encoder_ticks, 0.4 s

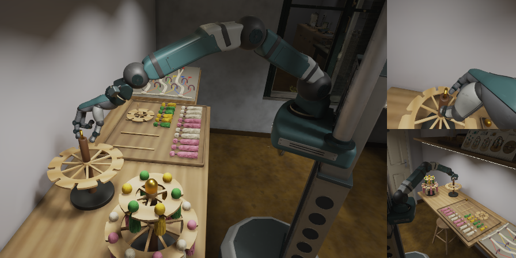R joints -42 52 64 17 44, 623 553 228, -7 50 -86, 99 14 1, 20, tips 15 23 124, 15 71 125, 6 44 74. Torso joints 708. Base. Camera 67 991 658, 36 -78 -51, -89 -45 6
1571,2641,2771,2245,2549,20,15,23,124,15,71,125,6,44,74,708,0,0,2048

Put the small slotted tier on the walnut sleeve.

1640,2592,2821,2247,2492,20,15,22,124,15,71,125,6,44,74,708,0,0,2048
